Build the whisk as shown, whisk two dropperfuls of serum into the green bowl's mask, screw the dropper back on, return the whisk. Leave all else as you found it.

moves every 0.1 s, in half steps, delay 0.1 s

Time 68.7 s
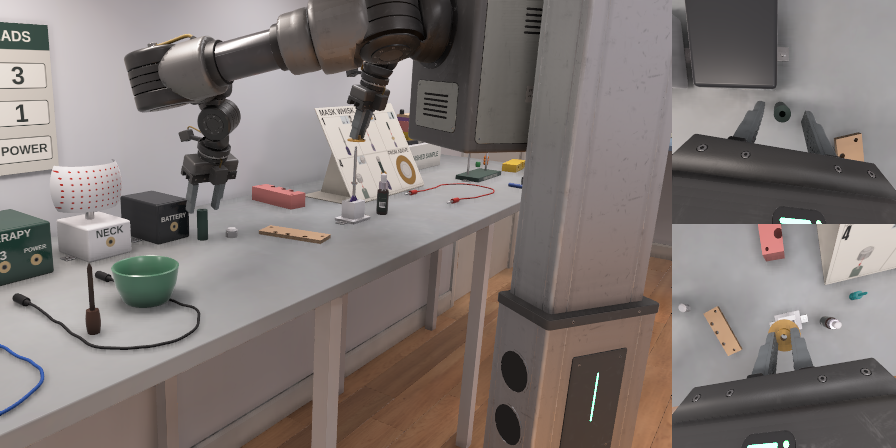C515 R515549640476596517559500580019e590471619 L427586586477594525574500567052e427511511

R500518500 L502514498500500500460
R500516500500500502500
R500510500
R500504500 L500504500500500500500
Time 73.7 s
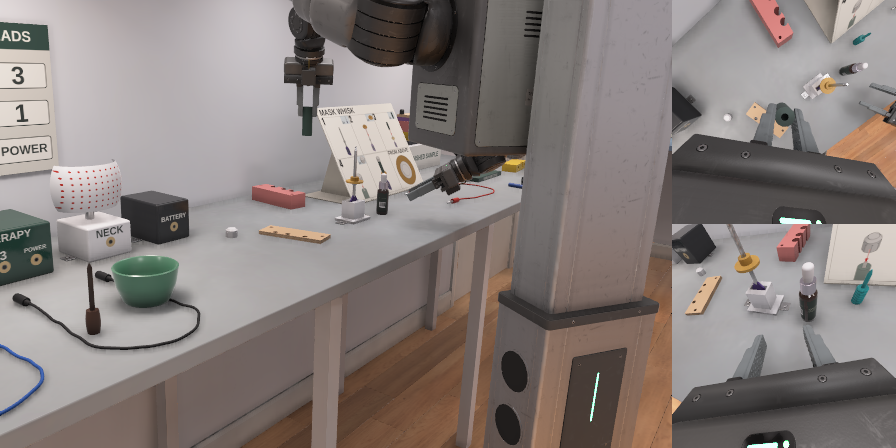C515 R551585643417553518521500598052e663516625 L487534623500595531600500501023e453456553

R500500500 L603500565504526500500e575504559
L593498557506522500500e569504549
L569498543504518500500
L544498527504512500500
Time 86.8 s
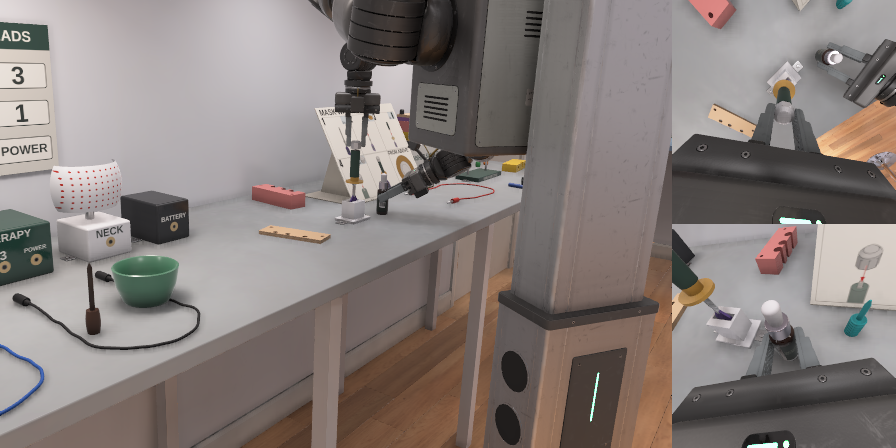C515 R533591659417552520523500597029e642522626 L514554640500600500600500495025e499469581

L500502498500612502500
L500502498502614500500e500486498
L498502500500614500500
L498502500500612500500e504500502
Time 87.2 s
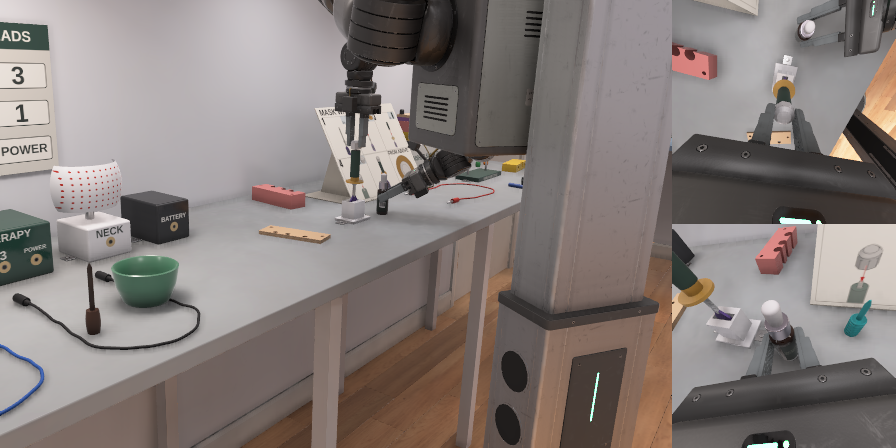C515 R533591659417552520523500597029e642522626 L514554640500600500571500430025e499466580

L500502500500612500500e500508502
Re498494502 L500502500500612500500
L500502500500614500500e500500500
L500502498500612500500e500506502
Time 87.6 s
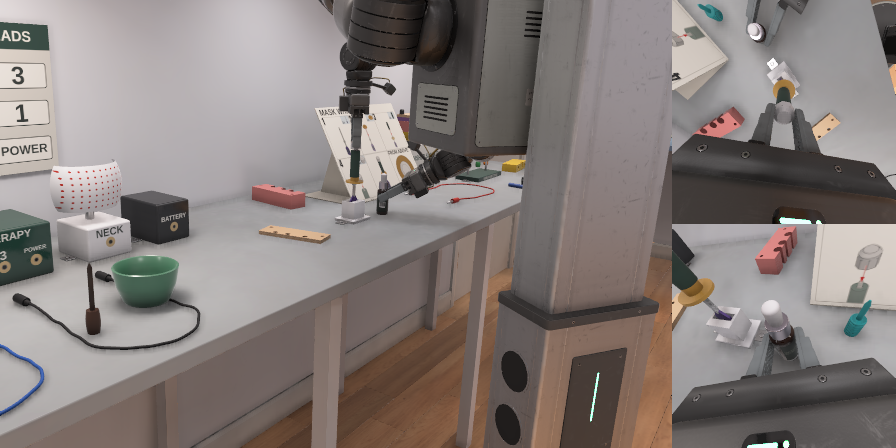C515 R533591659417552520523500597029e642521626 L514554640500600500497500400025e500465580

L500502500500612500500e498504500
L500502500500614500500e500502500
L500502500500614500500e500502500
L500502500500612500500e500506502
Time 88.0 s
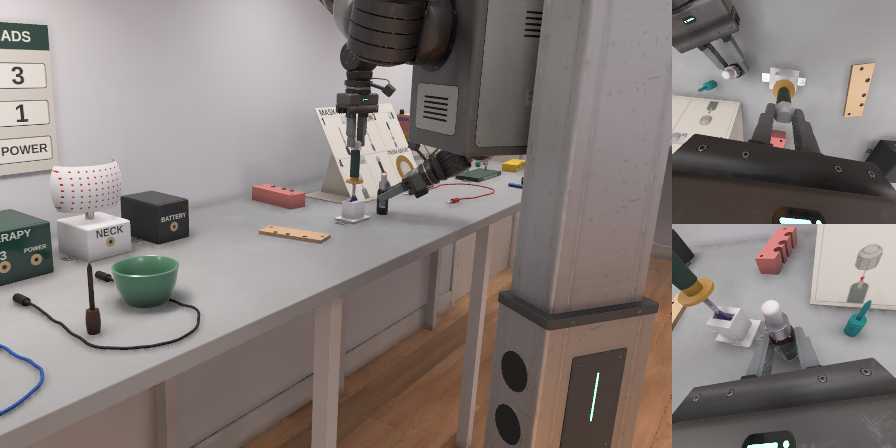C515 R533591659417552520523500597029e641521627 L514554640500600500418500443025e500465580

L498502500500612500500
L498502498500614500500e500496500
L500502498500614500500e500504502
L500502500498614500500e502504500
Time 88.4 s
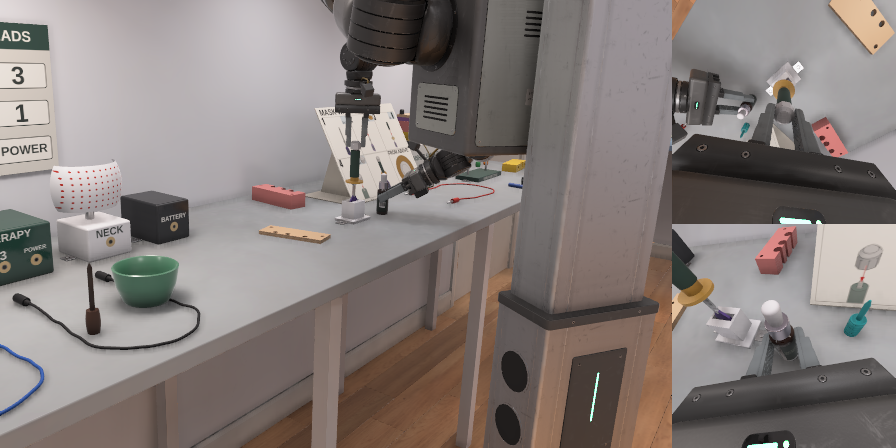C515 R533591659417552520523500597029e641521627 L514554640500600500401500511025e500465580

L498502500498612500500e502502500
L498502498500612500500e500504502
L498502498500612500500e500504502
L498502498500614500500e504500502
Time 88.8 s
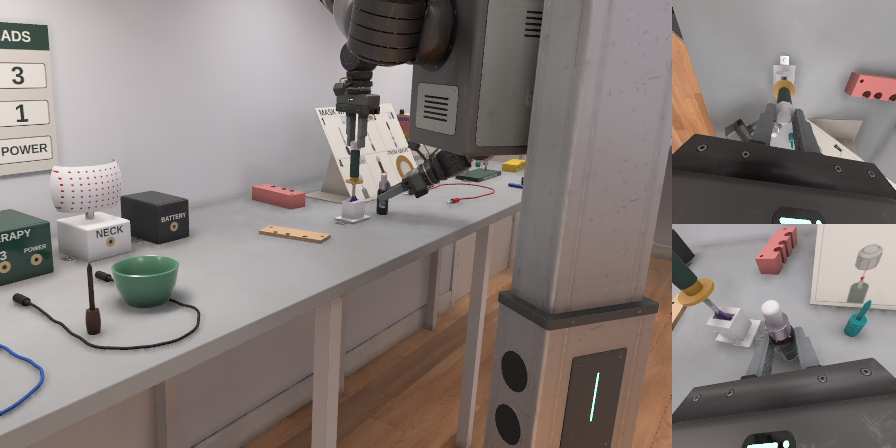C515 R533591659417552520523500597029e641521627 L514554640500600500440500580025e500465580

L500502500500612502500
L500504500500606502514
L498502500500566500500
L498502500498516500500
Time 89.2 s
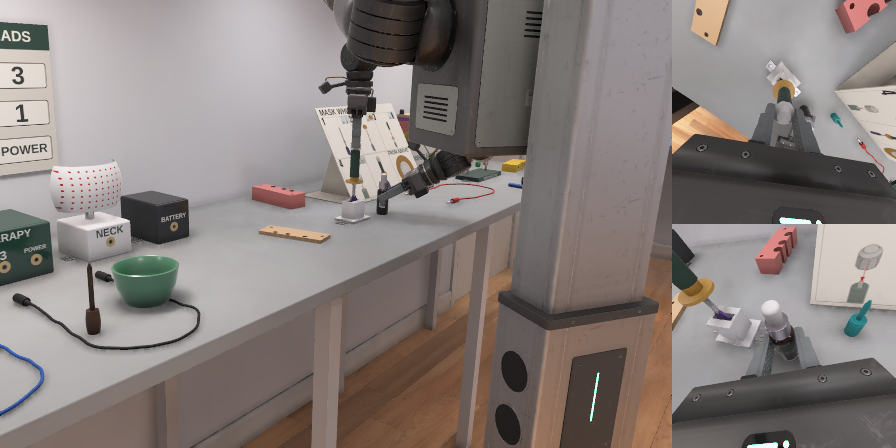C515 R533591659417552520523500597029e641521627 L514554640500600500523500597028e501463580

R498500500 L498500502500456500500
L500500500500414502500
L500500498500396500500
L500500500500394500500
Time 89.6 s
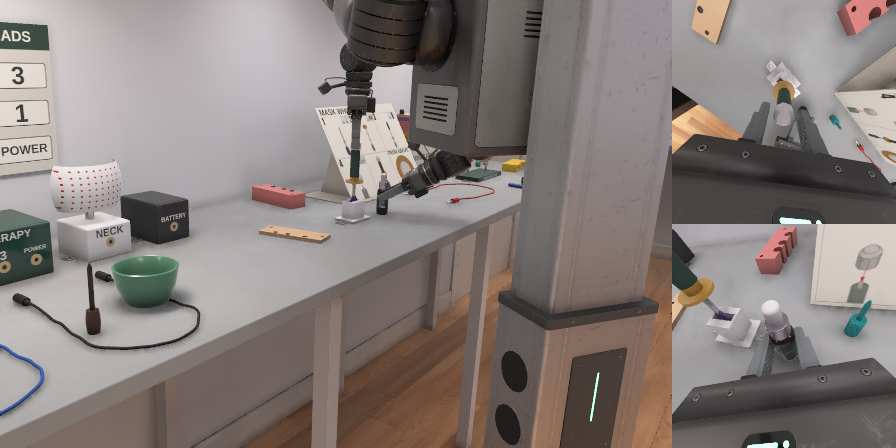C515 R533591659417552520523500597029e641521627 L514554640500600500487500599039e500466580

L498500500500392500500
L500500500500396500500
L500500498500394500500
L502500500500394500500e502506502
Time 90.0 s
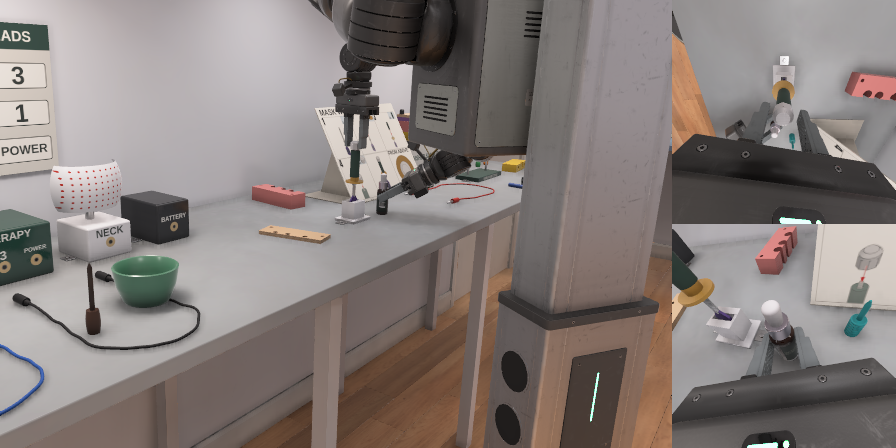C515 R533591659417552520523500597029e641521627 L514554640500600500427500568039e499470581

L500500500500394500500e504500502
L500498500500394502500e502498500
L500500498500394500500e498500500
L500500498500392500500e500498500
